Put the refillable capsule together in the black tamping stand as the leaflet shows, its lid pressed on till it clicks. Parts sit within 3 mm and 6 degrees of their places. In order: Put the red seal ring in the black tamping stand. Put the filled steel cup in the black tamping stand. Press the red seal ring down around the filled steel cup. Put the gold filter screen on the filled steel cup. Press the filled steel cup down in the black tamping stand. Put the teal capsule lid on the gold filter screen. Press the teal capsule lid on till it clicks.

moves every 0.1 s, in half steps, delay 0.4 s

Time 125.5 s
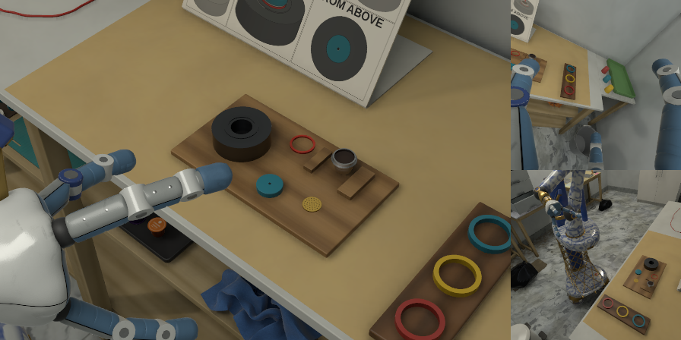C548 R487612336582529550554493416142t500418647i571541647m429541647e390568366

hold
B503501500
B512502500
B523505500
B532507500
B537508500
B539507500
B535507500
B528506500
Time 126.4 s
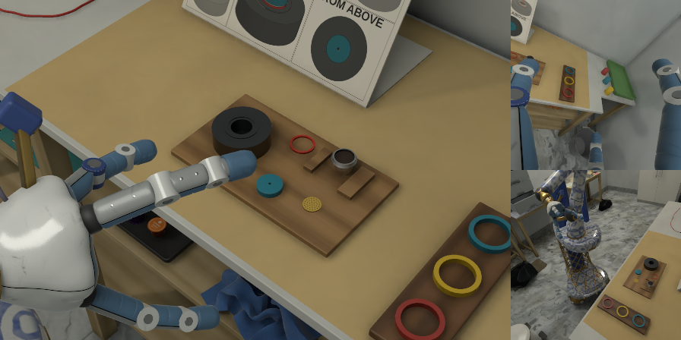C548 R494612341582529550554493416142t500418647i571541647m429541647e397568372

B517504500
hold
hold
hold
hold
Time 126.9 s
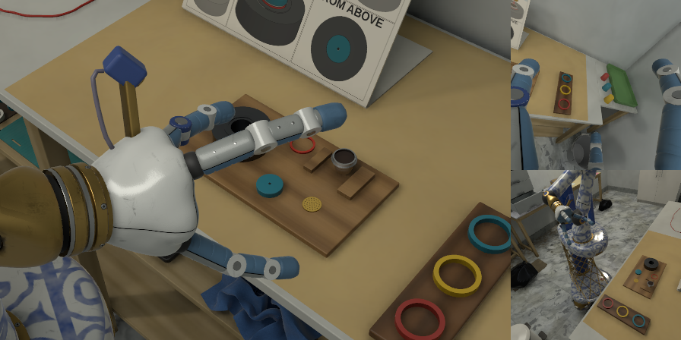C548 R508612351582529550554493416142t500418647i571541647m429541647e410568381

hold
hold
hold
hold
hold
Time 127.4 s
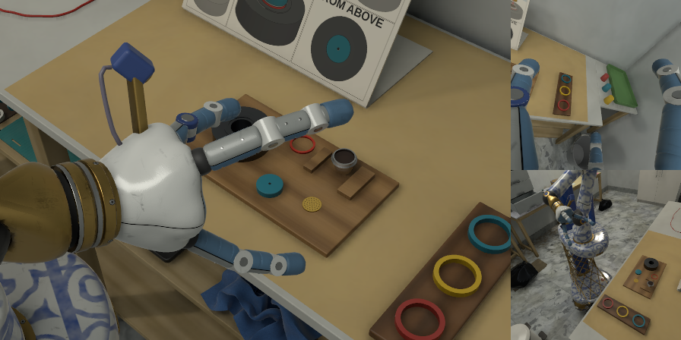C548 R508612351582529550554493416142t500418647i571541647m429541647e410568381

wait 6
R502508517496496501500t500504500i496498500m504498500
R506518536490492501500t500510500i492495500m508495500
R510526557486488502500t500512500i490494500m510494500
R512534574480484502500t500510500i491495500m509495500
R513540584474480502500t500507500i491495500m509495500e485514522
R514540588473478503500t500506500i491495500m509495500e489512521
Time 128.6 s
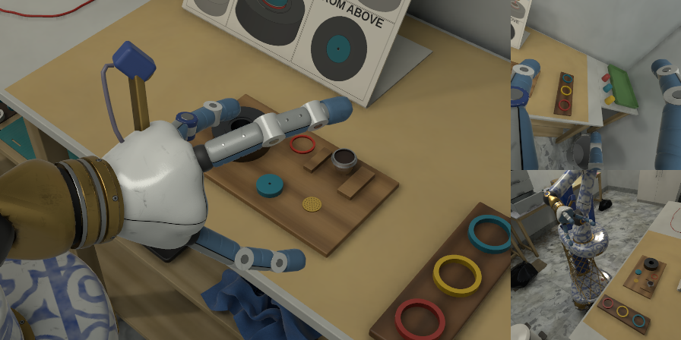C548 R508614355580531551556490418138t500423647i567538647m433538647e409569382

R516540587472476505500t500505500i491495500m509495500e491508514
R513538584470476503500t500506500i491495500m509495500e493504507
R512536580470476503500t500507500i491495500m509495500e497502506
R512534577470476503500t500508500i491494500m509494500e503500503
R512534574470476503500t500508500i490494499m510494499e510500502
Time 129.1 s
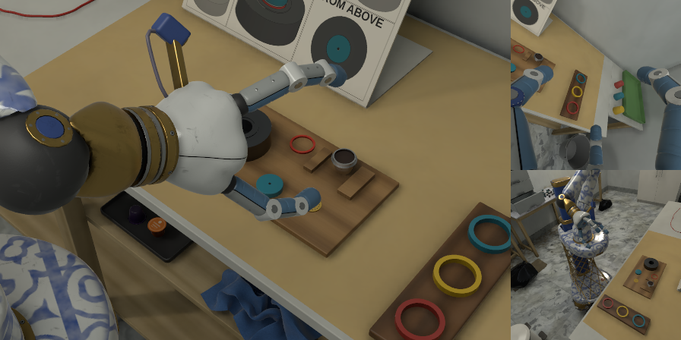C548 R512624377569545556570475433108t500436647i553530647m447530647e406572387

R513532573472476505500t500508499i490494495m510494495e514498500
R513530573472476505500t500508500i490494491m510494491e518498502
R514530570472476502500t500508500i489494487m511494487e522498506
R511530570472474502500t500511495i490494490m510494490e527500511
R512530568470474503500t500512490i490495494m510495494
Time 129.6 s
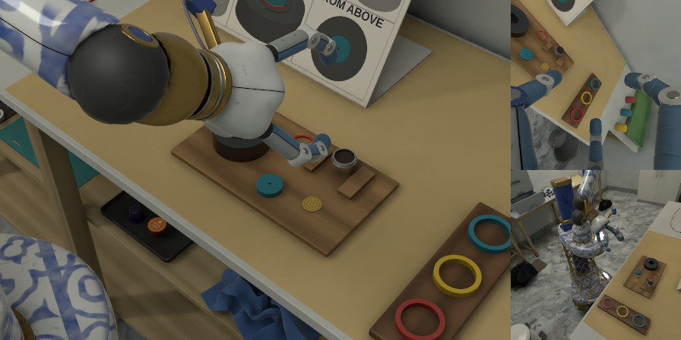C548 R515634395556561555582464456082t500446647i540523646m460523646e406572387

R514530570470476503500t500512488i491495498m509495498
R514528570470476503500t500512490i490495499m510495499
R512528571473476503500t500509495i495497500m505497500e531530550
R512530571473476503500t500507498i496497500m504497500
R512534571472476505500t500505499i498498500m502498500
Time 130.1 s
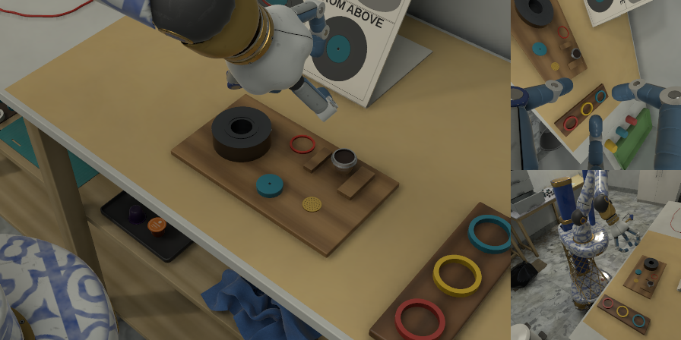C548 R518644416541579546591459490043t500464638i523513633m477513633e415572391

R514534570474474505500t500504500i498499500m502499500
R514540570477472508500t500504500
R512546568479472509500t500502500
R511554564480472511500t500504498i495497497m504497497
R511562558480472511500t500502500i499500500m501500500
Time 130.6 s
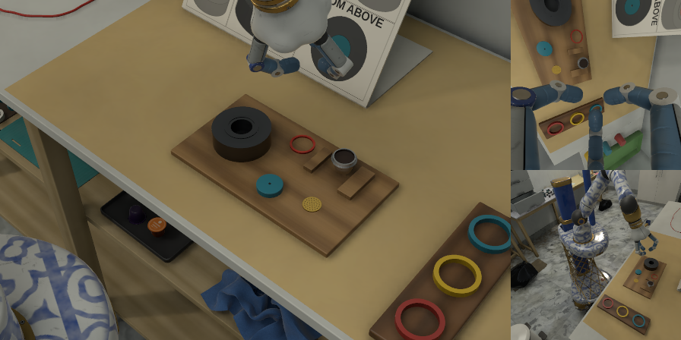C548 R521652433529590533591463518026t500475632i517509633m483509633e422580403

R510572551480470511500t500502499i498499499m502499499
R509582544481470512500t500504498i495497497m505497497
R508592534481472512500t500500501i501500500m499500500
R506598524481472509500t500501501i503501501m497501501
R504596513484476509500t500500502
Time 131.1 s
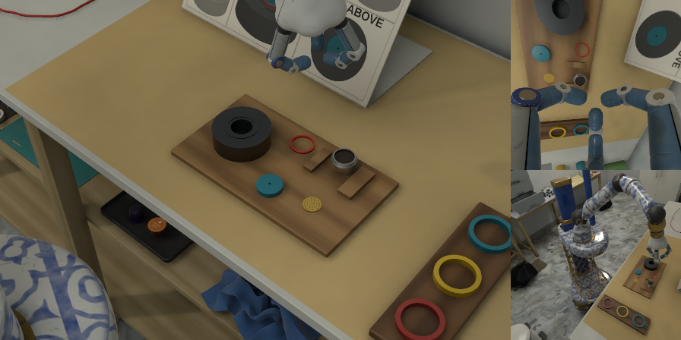C548 R524669451512598516584481551019t500480632i514508632m486508632e439598418

R501586504488482508500m498502502
R500568500494490503500i501501501
R500546500
R500522500
R501508499500500500500
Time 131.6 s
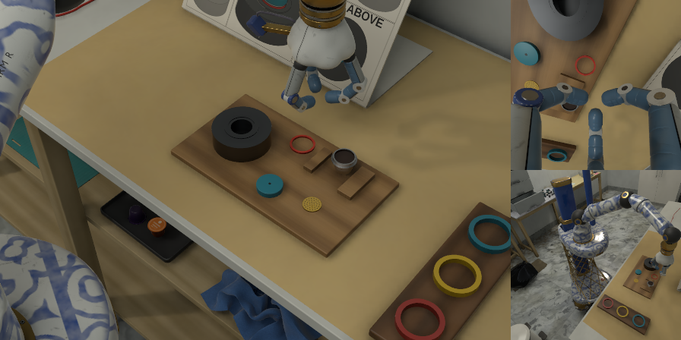C548 R524694456500600501571500570020t500481633i515508632m485508632e451616424

hold
hold
hold
hold
R496508501
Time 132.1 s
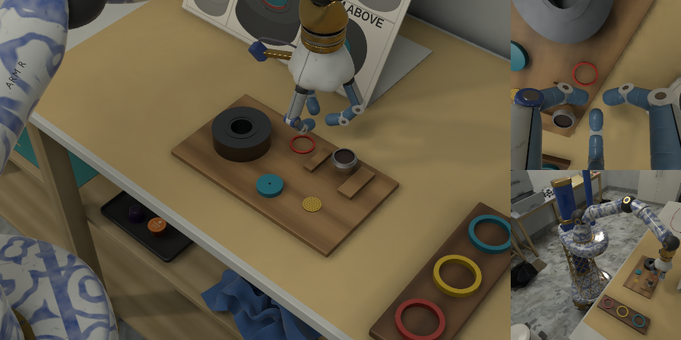C548 R525701456500600500570500571020t500482633i515509632m485509633e452620425

R493516501
R490526501
R489530500
R490530501
R493528501
R497522500
R500514500
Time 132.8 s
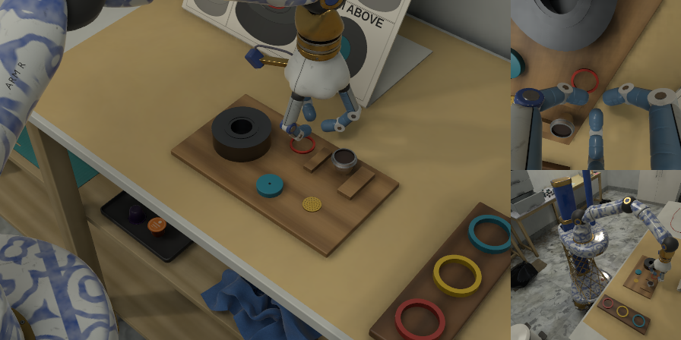C548 R523706457500600500570500572020t500482633i515509632m485509633e451622426

R500506500
hold
R500502500t500503500i498499500m502498500
Rt500505500i496498500m504497500
Rt500505500
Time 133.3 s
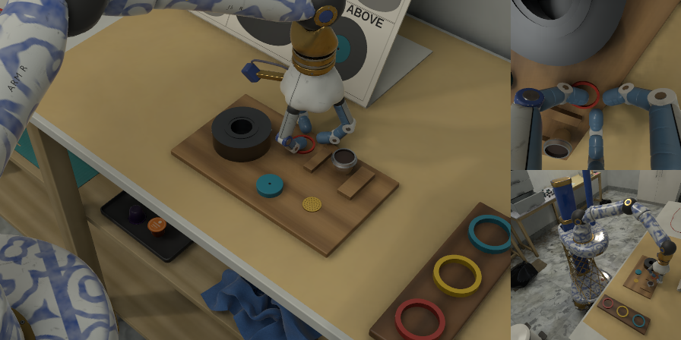C548 R522710457500600500570500572020t500482633i515509632m485509633e450624427

Rt500504500i496498500m504497500
Rt500504500i496497500m504498500
Rt500504500i496497500m504498500
Rt500504500i496497500m504498500
Rt500505500i496498500m504498500
Ri496498500m504498500
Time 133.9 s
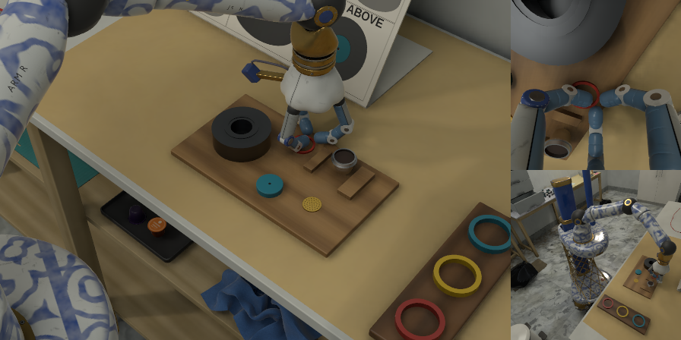C548 R522710457500600500570500572009t500488633i511506633m489506633e451624427

Rt500500499i498499499m501499499
hold
hold
Rt500501499
hold
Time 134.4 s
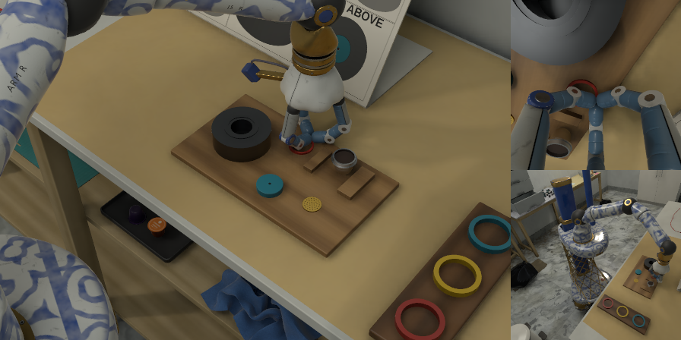C548 R522710457500600500570500572003t500491633i508505634m491505634e450624427

hold
R499494499
R499484499
R494470500
R487458501
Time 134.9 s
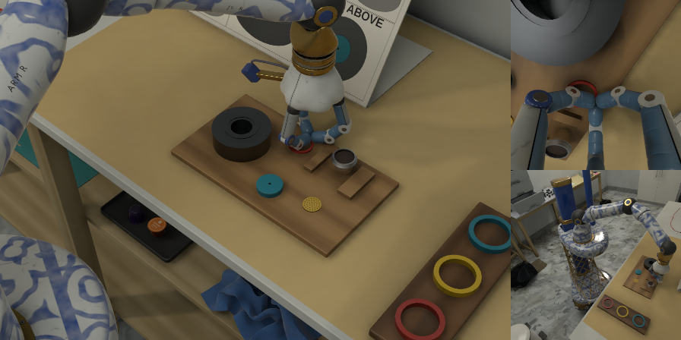C548 R522710457500600500570500572003t500490632i508505633m491505633e450624427

R465454503
R440458507
R423470509
R422484508
R433498505
